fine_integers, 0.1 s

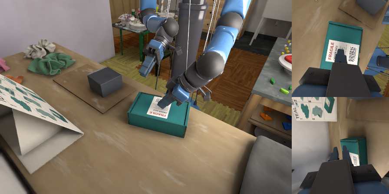R 516 -101 939, 79 -24 -56, -58 -1 -82, 16. L 600 1 870, 1 -56 -83, -100 -2 0, 0. Base. Camera 1056 84 1286, -73 -24 -64, -32 95 1
51645,-10111,93855,-16058,17973,-10929,1628,59956,101,87041,19033,-18695,5855,0,0,0,0

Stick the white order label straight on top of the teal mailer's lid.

51716,-10195,93915,-16057,17976,-10991,1628,59267,85,85913,18998,-18679,5843,20,-15,-2,-1
